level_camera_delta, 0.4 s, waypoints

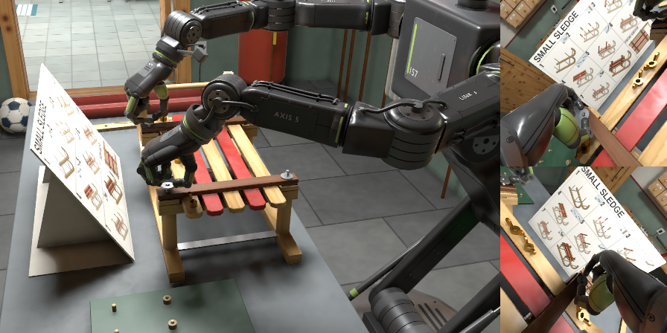R -208 543 1142, 0 100 1, -80 1 -59, 9, tips 18 30 107, 19 62 108, 7 45 63, -10 43 56, -22 42 51. L -130 544 869, 0 100 1, 100 0 -8, 9, tips 18 -30 107, 18 -63 108, 7 -45 63, -10 -42 56, -22 -42 51. Base. Camera 703, 2 49 87, 100 -4 0

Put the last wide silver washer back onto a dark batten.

R500500494500500500491t500505497i501493497m500500500r500500500l500500500 L500500501500500500491t500495497i501506497m500500500r500500500l500500500 B500500499
